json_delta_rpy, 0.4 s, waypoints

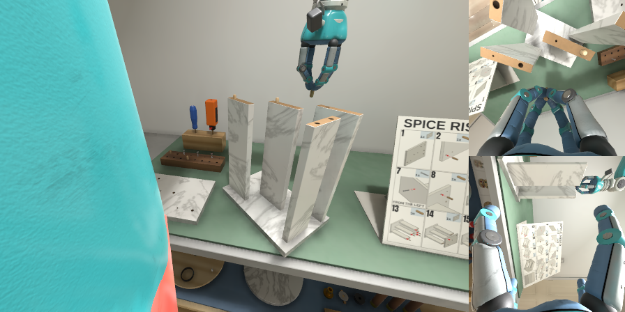R 351 -80 168, 59 81 -1, 57 -41 71, 126, tips 0 -86 115, 86 0 115, 0 86 115, -86 0 115. L 490 347 341, 2 1 -100, -94 35 -1, 2, tips 0 6 123, 7 0 123, 0 -9 122, -8 0 123. Base. Head 59 30. Camera 122 78 398, 45 74 -50, 86 -52 0

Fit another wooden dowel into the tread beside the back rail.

{"right": {"position": {"x": -0.4, "y": 0.0, "z": -0.1}, "rotation": {"roll": 0.0, "pitch": 0.0, "yaw": 0.5}, "thumb": {"thumb_x": 0.0, "thumb_y": -0.4, "thumb_z": 0.1}, "index": {"index_x": 0.1, "index_y": 0.0, "index_z": -0.1}, "middle": {"middle_x": 0.0, "middle_y": 0.9, "middle_z": -0.6}, "ring": {"ring_x": -0.1, "ring_y": 0.0, "ring_z": -0.1}}, "left": {"position": {"x": -18.3, "y": -54.9, "z": 28.7}, "rotation": {"roll": -0.2, "pitch": 0.2, "yaw": -2.6}, "grip": 0.00, "thumb": {"thumb_x": -1.0, "thumb_y": -11.1, "thumb_z": -6.4}, "index": {"index_x": -16.1, "index_y": -1.0, "index_z": -9.4}, "middle": {"middle_x": -2.0, "middle_y": 17.8, "middle_z": -11.8}, "ring": {"ring_x": 19.0, "ring_y": -1.0, "ring_z": -12.0}}, "base": {"forward": -0.3, "left": 0.0, "turn_left": 0.0}, "head": {"pan": -0.1, "tilt": 0.1}}
